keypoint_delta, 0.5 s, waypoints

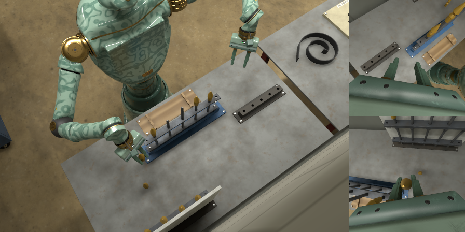R -175 1142 280, 39 87 -30, -60 0 -80, 23. L 234 1105 691, -13 87 -47, -96 1 29, 42. Base. Camera 1394, -4 93 37, 100 4 0

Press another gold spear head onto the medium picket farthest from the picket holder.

R569466604501500540537500545 L500500500 B500500500
